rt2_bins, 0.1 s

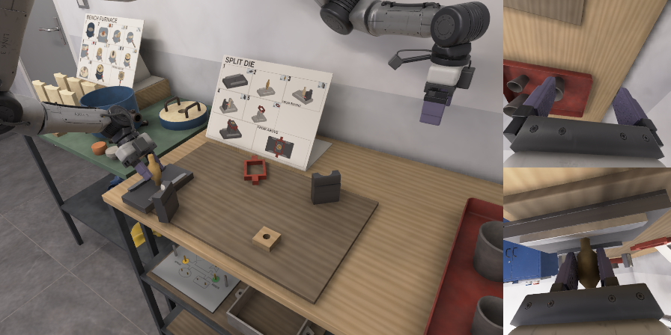R -60 -97 76, 66 1 -75, -1 100 0, 31. L 578 210 285, 0 0 -100, 0 100 0, 94. Base. Camera 660 -568 633, -50 65 -57, 82 57 -6

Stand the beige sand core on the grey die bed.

0 129 128 127 128 128 128 129 128 128 128 128 128 128 0 128 128 128
